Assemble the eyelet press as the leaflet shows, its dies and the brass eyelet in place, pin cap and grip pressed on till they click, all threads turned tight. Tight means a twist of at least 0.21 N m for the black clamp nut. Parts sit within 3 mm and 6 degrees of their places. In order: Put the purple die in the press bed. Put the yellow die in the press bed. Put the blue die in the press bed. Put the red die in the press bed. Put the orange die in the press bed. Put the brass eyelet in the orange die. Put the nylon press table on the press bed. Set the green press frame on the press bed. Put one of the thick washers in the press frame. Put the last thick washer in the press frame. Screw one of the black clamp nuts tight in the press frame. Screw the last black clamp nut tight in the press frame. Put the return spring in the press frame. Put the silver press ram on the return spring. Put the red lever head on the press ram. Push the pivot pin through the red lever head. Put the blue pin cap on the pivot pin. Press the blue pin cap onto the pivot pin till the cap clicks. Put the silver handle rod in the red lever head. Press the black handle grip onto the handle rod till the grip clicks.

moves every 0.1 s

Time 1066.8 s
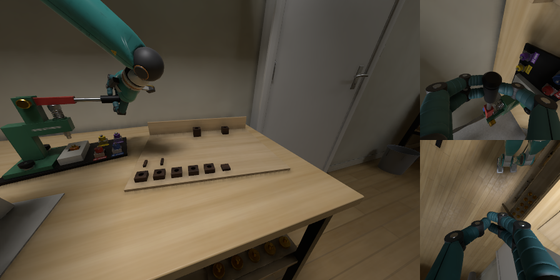C526 R589481227500600501420500560000t500493645i512503646m488503646e613441160 L418519369423543548519587454017t500519629i512486630m488485630e412445318 E537526

hold
L498500500500500500500
L498501500
L497501499500500500500
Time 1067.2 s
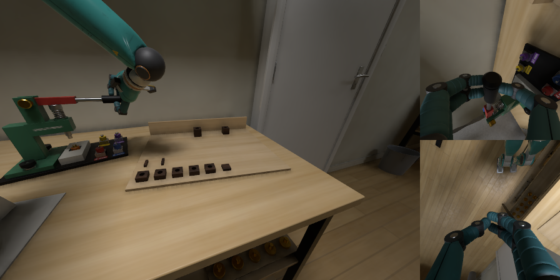C526 R589481227501600501420500560000t500493645i512503646m488503646e614441160 L419519370423543548519587454017t500519629i512486630m488485630e413445319 E537526

hold
hold
hold
L496501502500497501500
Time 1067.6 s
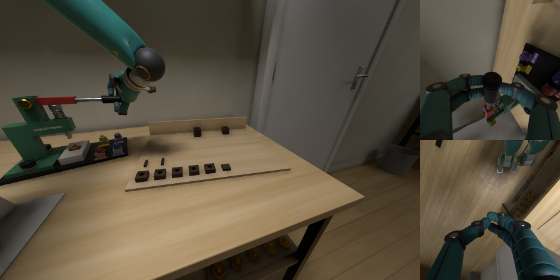C526 R589481227501600501420500560000t500493645i512503646m488503646e614441160 L419519370423542547519587454017t500519629i512486630m488485630e413445319 E537526

L496501505500496501500t500489495i500511494m500511494
Lt500496498i500504498m500504498
Lt500501500i500499500m500499500
Lt500502500i500498500m500498500
Lt500503500i500497500m500497500
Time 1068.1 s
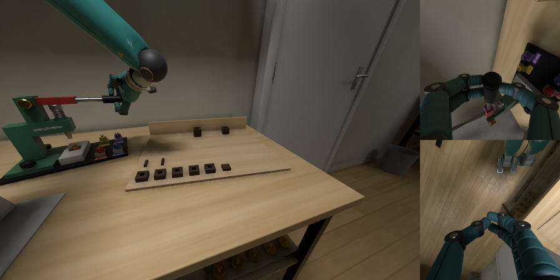C526 R589481227501600501420500560000t500493645i512503646m488503646e614441160 L418519371421542545520587454020t500521629i512484631m488483630e414446319 E537526

Lt500503500m500497500
Li500498500
Lt500500499
L502499500t500501500i500495500m500496500
